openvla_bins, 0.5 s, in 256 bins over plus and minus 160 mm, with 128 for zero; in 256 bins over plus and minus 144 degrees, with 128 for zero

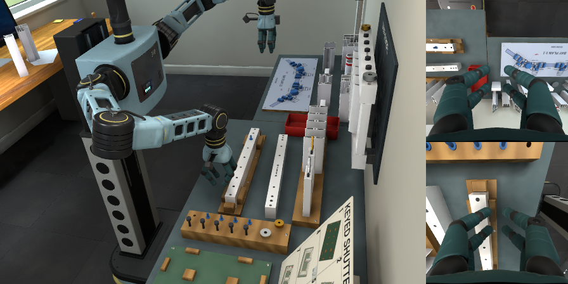R 23 113 1183, 11 82 56, -95 -8 30, 16, tips 19 -17 131, 19 16 131, -19 16 131, -19 -16 131. L 213 -369 1485, 10 83 56, 29 -56 78, 22, tips 19 19 131, 19 -19 131, -19 -19 131, -19 19 131. Base. Camera 834, -10 -82 -56

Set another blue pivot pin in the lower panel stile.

107 178 97 128 128 128 38 128 128 128 128 128 128 128 128 128 128 128 128 128 128 127 128 128 128 51 128 128 128 128 128 128 128 128 128 128 128 128 128 128 128
